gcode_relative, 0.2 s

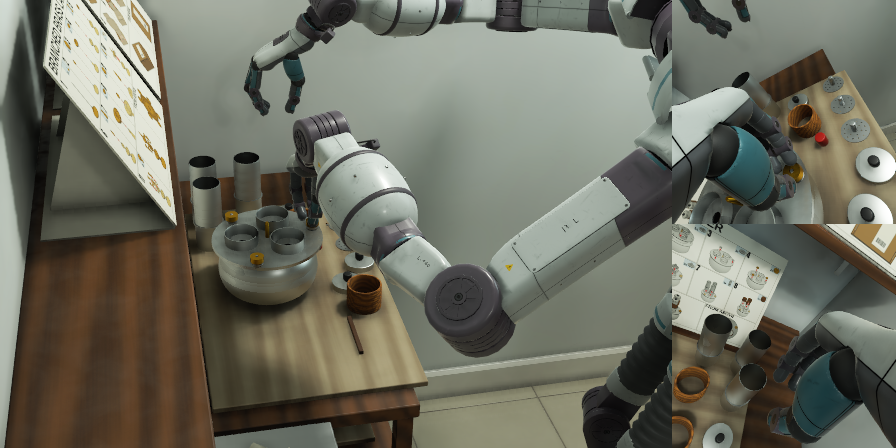R 800 -325 276, -1 0 -100, 100 6 -1, 32, tips 21 31 153, 34 84 155, 9 84 154. L 694 -76 164, -1 1 -100, -50 87 1, 10, tips 20 -42 153, 33 -73 154, 9 -73 154. Base. Camera 452 1608 1174, 10 -85 -52, -99 -12 1

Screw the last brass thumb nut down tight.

T2 G91 G1 X-0.8 Y-1.4 Z-0.2 A0.1 B0.0 C19.8 S9.5
T2 M100 (thumb) 1.8 -0.2 0.0
